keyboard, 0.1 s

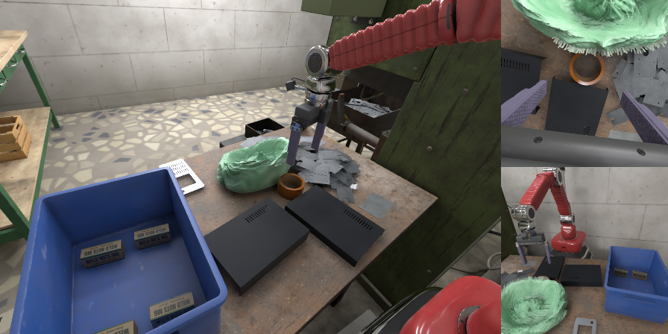R 199 411 633, 0 100 -1, 70 0 72, 128. Camera 593, 4 60 80, 100 -7 0

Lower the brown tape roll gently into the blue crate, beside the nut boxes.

> f15 w6 e3
